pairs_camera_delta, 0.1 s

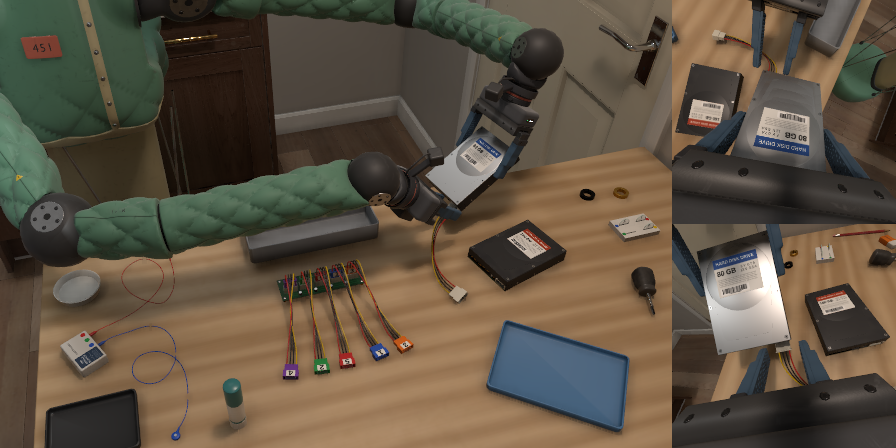R 202 -33 1197, 68 19 70, 50 58 -64, 41. L 275 -128 1227, -37 81 45, -50 -58 64, 102. Camera 863, 0 -74 -67

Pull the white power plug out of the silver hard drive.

R: position x=+3 y=+3 z=+7 rotation rx=+0.0 ry=+0.1 rz=+0.0 | L: position x=+0 y=-1 z=-1 rotation rx=-0.2 ry=-0.1 rz=+0.2 grip=-10
